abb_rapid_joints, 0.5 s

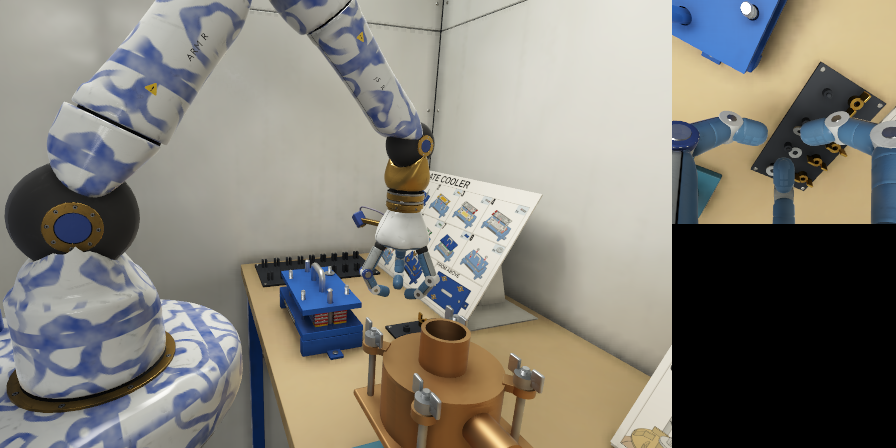R joints 6 28 2 109 -1 44 13, 495 -27 954, -1 1 -100, 96 -28 -1, 30, tips 0 -23 133, 20 12 133, -20 11 132. Torso joints 576. Base. Camera 53 -462 1232, 56 79 -25, 82 -58 2
MoveAbsJ [6.0,28.0,2.4,108.8,-0.6,43.8,12.7], vmax, fine, tool0;
g_MoveTo 30.1;
Set_thumb [0.0,-23.1,132.7];
Set_index [20.1,11.7,132.9];
Set_middle [-19.9,11.3,132.2];
Set_torso [575.7];
Set_base [0.0,0.0,0.0];

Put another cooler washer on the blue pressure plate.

MoveAbsJ [19.7,37.1,2.4,103.0,-2.3,39.9,0.0], vmax, fine, tool0;
g_MoveTo 30.3;
Set_thumb [0.0,-23.0,132.7];
Set_index [20.3,11.9,133.0];
Set_middle [-20.0,11.4,132.1];
Set_torso [574.9];
Set_base [0.0,0.1,0.0];
